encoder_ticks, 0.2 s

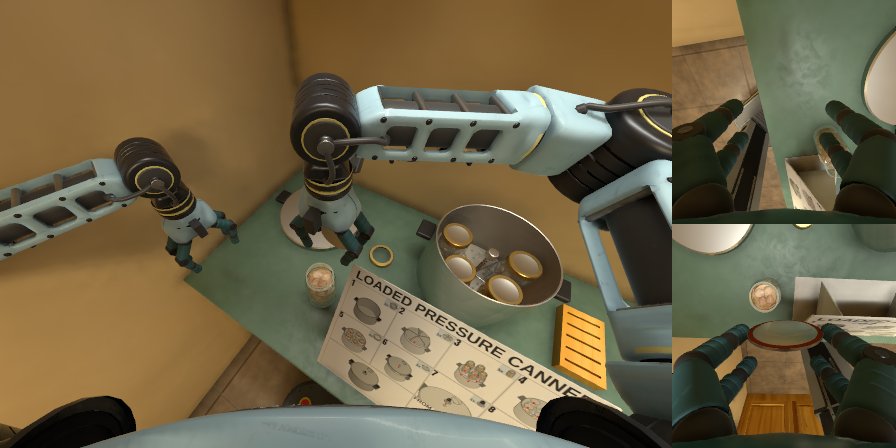R joints 99 18 -86 109 -79 95 31, 354 9 330, 0 -2 -100, -49 -87 2, 65, tips 18 -39 131, 19 42 131, -19 35 131, -19 -36 131. L joints 77 71 -81 121 -96 89 10, 404 271 229, 0 0 -100, 76 -65 0, 76, tips 18 47 131, 19 -46 131, -19 -46 131, -19 46 131. Torso joints 751. Base. Head 0 53. Camera 128 2 683, 60 0 -80, 0 -100 0
3180,2251,1073,3292,1148,3125,2404,65,18,-39,131,19,42,131,-19,35,131,-19,-36,131,2925,2855,1123,3430,961,3060,2159,76,18,47,131,19,-46,131,-19,-46,131,-19,46,131,751,0,0,2048,2049,2651

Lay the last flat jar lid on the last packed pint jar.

3133,2142,1014,3227,1083,3061,2467,50,18,-37,131,19,39,131,-19,35,131,-19,-36,131,2925,2854,1123,3430,961,3060,2161,77,18,47,131,19,-46,131,-19,-46,131,-19,47,131,751,0,0,2048,2047,2651
